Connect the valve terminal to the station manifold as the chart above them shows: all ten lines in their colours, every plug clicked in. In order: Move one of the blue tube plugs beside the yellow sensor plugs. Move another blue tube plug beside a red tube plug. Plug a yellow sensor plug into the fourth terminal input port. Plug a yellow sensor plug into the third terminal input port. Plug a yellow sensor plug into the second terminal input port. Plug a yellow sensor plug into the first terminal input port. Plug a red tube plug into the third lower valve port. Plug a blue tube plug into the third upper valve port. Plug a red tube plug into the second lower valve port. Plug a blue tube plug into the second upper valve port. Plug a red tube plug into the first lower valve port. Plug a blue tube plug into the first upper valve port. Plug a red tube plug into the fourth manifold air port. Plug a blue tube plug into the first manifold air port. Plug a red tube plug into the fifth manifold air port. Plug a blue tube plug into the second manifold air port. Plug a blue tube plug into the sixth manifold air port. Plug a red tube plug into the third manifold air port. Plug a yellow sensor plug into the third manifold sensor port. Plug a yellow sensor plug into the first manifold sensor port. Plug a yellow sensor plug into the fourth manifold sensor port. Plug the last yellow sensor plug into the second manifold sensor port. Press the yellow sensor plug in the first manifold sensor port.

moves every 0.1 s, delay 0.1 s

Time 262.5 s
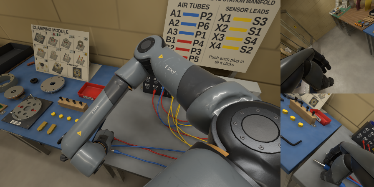C548 R460648305492600501514500599021t517527624i525564625m506565624r487540567e509554336 L362526196499600500599500485022t516472624i525434624m506434624r487460566e418542142 E465548

Rt500505500i500495500m500496501
R501505501t500506500i500495500m500496501
Rt500506500i500495500
Rt500507499i499494500m500495500
Rt500508499i499494500m500495500
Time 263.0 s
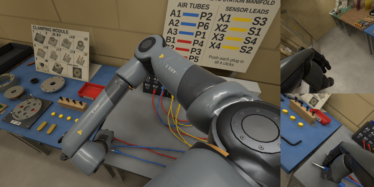C548 R460648305491600501514501599012t517530625i524557625m506560624r487540567e509554336 L362526196499600500599501485022t516472624i525434624m506434624r487460566e418542142 E465548

Rt500504499i500500499m500498500
Rt501516495i499494497m500496498r500500499
Rt502528489i499488494m500491495r500500497
Rt504536484i499483493m500487493
R501505501t504534485r500500497
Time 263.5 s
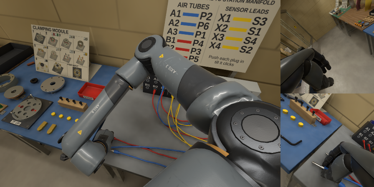C548 R460648305491600500514501599008t517532624i524556625m506558624r487540565e509554336 L362526196499600500599501485022t516472624i525434624m506434624r487460566e418542142 E465548

R501504501i499482493r500500497
R501501501i499482492r500500497
R501496501r500500497
R501489502
R500483501r500500497
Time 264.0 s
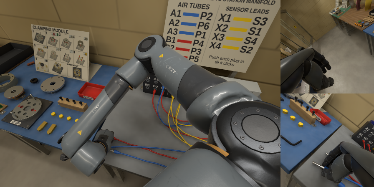C548 R460647305492600501514501599007t516533624i524556625m506558624r487540561e510553336 L362525196499600499599500485022t516472624i525434624m506434624r487460566e418542142 E465548

R500484500
R500489500
R500494500r500501499
hold
hold
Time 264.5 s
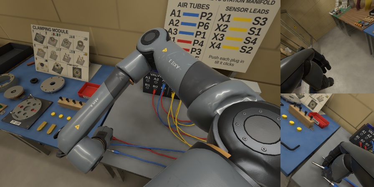C548 R460641305492600501514500599007t516533624i524556625m506558624r487541558e511550336 L362525196499600500599500485022t516472624i525434624m506434624r487460566e418542142 E465548

Rr500501499
R500499500500501500500
R501495500500503500500
R502490501499506500500
R505483503499511500500
R508477506499515500500
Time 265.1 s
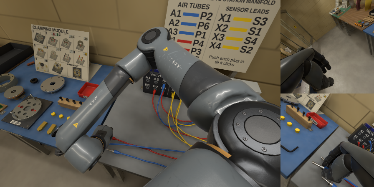C548 R461638306492600501520501598007t516533624i524556625m506558624r487542557e512548337 L362525196499600500599500485022t516472624i525434624m506434624r487460566e418542142 E465548

R512475509499517500500
R515476511500519500500e513487504
R519480513500519500500e515482504
R521483515500519500500t506532486r500501499e516478503
R523486517499519499500e516478501
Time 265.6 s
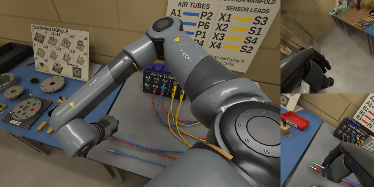C548 R469625311492600503551502586007t516533624i524556625m506558624r487542557e520540339 L362525196499600500599500485022t516472624i525434624m506434624r487460566e418542142 E465548

R524489518499519499500
R524491518500519500500
R525493519500519499500
R525495520500519499500
R525497520499519499500
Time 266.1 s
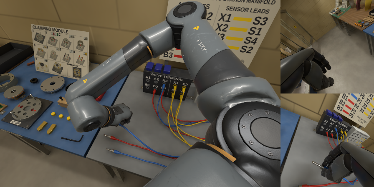C548 R481620321494600505578502562007t517533624i524556625m506558624r486543556e534535340 L362525196499600500599500485022t516472624i525434624m506434624r487460566e418542142 E465548

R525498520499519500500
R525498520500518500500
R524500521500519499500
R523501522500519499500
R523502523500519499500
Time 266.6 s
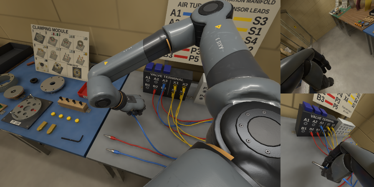C548 R494619332496600506595502531007t517533624i524556625m506558624r486543556e548535340 L362525196499600500599500485022t516472624i525434624m506434624r487460566e418542142 E465548

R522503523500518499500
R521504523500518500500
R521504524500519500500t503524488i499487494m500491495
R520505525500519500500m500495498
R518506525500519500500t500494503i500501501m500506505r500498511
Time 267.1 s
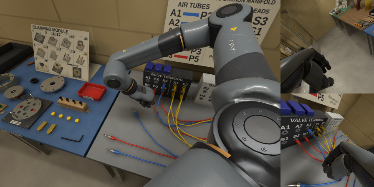C548 R506621345499600506600501496000t517544620i524552624m506549620r486543556e558536338 L362525196499600500599500485022t516472624i525434624m506434624r487460566e418542142 E465548

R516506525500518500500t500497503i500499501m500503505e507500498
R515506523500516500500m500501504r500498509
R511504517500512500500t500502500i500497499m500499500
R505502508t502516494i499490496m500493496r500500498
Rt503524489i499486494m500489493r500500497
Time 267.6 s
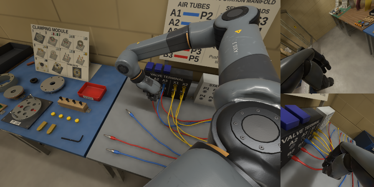C548 R514624356501600506595501468000t516541623i524552625m506552624r487540567e561537337 L362525196499600500599500485022t516472624i525434624m506434624r487460566e418542142 E465548

Rt502515494i499491497m500494497r500500497
R499500499500499500500t502511496i499493497m500497498
R496500498500497500500t501501498i500501499m500504500r500500501
R492501496500493500500t500489500i501509500m500512501r500500502
R487502494500489500500t500483501i501515501m500515502r500500503
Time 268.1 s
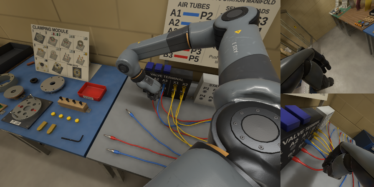C548 R512624355501600506596501472000t516543622i524553624m506552623r487540564e560537337 L362525196499600500599500485022t516472624i525434624m506434624r487460566e418542142 E465548

R483503491501486500500i501513501m500513502
R480504490501483500500t500491501
R479505490501482500500m500502500
R479505490500482500500
R480506490501482500500t501501500i500499499
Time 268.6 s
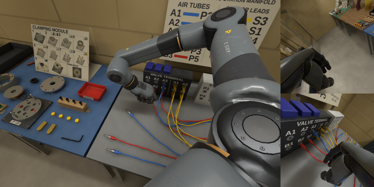C548 R503626351499600507600501500023t516527623i525567625m506566625r487540566e552538340 L362525196499600499599500485022t516472624i525434624m506434624r487460566e418542142 E465548

R480507490501482500500
R481508490500482500500
R481509490500483500500
R482511490501483500500
R484514491501482500500
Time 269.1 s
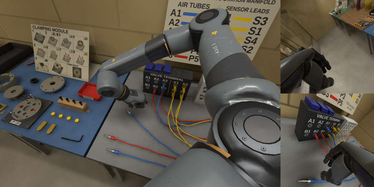C548 R492631345497600507594501533021t517528623i525566624m506566625r487540566e543540341 L362525196499600499599500485022t516472624i525434624m506434624r487460566e418542142 E465548

R486516493501482500500
R489517495501483500500
R492515496500486500500
R496512498500490500500
R498507499500494500500
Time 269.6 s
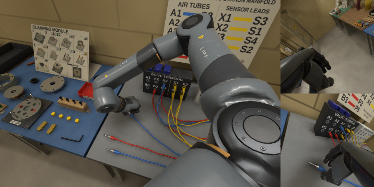C548 R486639342495600506580500559021t517528623i525566624m506566625r487540566e537543341 L362525196499600500599500485022t516472624i525434624m506434624r487460566e418542142 E465548

hold
R500500500500499501500
hold
hold
hold
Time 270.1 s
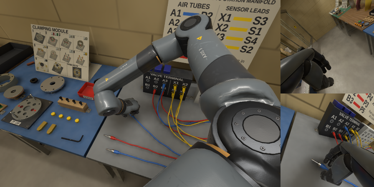C548 R485640342494600506578501563021t517528623i525566624m506566625r487540566e538543341 L362525196499600500599500485022t516472624i525434624m506434624r487460566e418542142 E465548

hold
R500500501
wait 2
R501502502
R503503504
R506506507500501500500
